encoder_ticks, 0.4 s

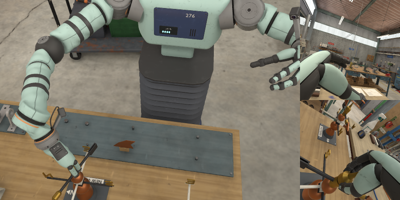R joints 71 53 -49 61 120 -80 -14, 633 -257 221, 0 -1 -100, 61 80 -1, 17, tips 12 23 104, 20 54 105, 6 53 105. L joints 54 77 -10 115 87 -43 93, 505 197 565, 34 -89 -29, -88 -20 -42, 81, tips 13 10 103, 18 -89 104, 3 -89 105. Torso joints 283. Base. Camera 943 23 997, -61 -9 -79, -15 99 0
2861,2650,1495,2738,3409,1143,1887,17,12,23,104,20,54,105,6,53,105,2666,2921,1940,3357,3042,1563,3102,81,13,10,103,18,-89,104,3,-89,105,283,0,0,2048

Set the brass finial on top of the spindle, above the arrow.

2901,2732,1336,2990,3015,1235,2715,3,14,39,99,19,45,102,5,46,102,2667,2920,1939,3356,3042,1563,3101,81,13,10,103,18,-89,104,3,-89,105,283,0,0,2048
